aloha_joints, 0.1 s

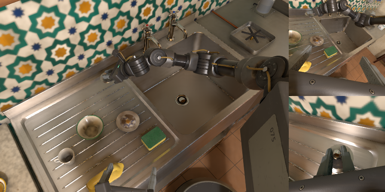R joints 28 42 -17 94 -35 -54 -108, 675 -454 1012, 78 -16 -60, -20 -98 0, 19. L joints 70 36 -50 117 -61 16 -91, 461 32 1230, -8 -88 -46, -99 0 16, 110. Torso joints 849. Camera 403 200 1851, 8 -55 -83, -99 -14 0
[1.224, 0.632, -0.877, 2.038, -1.066, 0.276, -1.592, 1.00, 0.481, 0.739, -0.292, 1.643, -0.620, -0.939, -1.893, 0.17, 0.849]

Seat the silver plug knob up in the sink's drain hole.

[1.224, 0.632, -0.877, 2.039, -1.066, 0.275, -1.591, 1.00, 0.347, 0.777, -0.198, 1.824, -0.671, -1.130, -1.714, 0.00, 0.849]
